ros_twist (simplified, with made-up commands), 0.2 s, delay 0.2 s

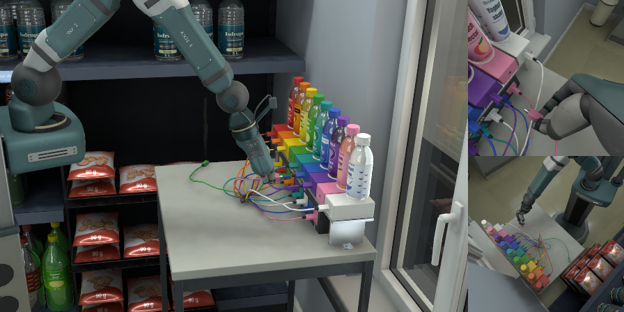R 541 -297 146, 51 37 -78, -18 -84 -52, 1, tips 17 35 124, 16 57 125, 7 45 63. Base. Camera -174 -1384 752, 45 80 -39, 87 -48 1

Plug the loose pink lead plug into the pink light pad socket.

twist: {linear: {x: 0.068, y: -0.085, z: -0.039}, angular: {x: 0.03, y: 0.04, z: -0.10}}
gripper: {position: 0.000}
thumb: {thumb_x: 0.000, thumb_y: 0.000, thumb_z: 0.000}
index: {index_x: 0.000, index_y: 0.000, index_z: 0.000}
middle: {middle_x: 0.000, middle_y: 0.000, middle_z: 0.000}
cmd_vel: {linear: {x: 0.000, y: 0.000}, angular: {z: 0.00}}
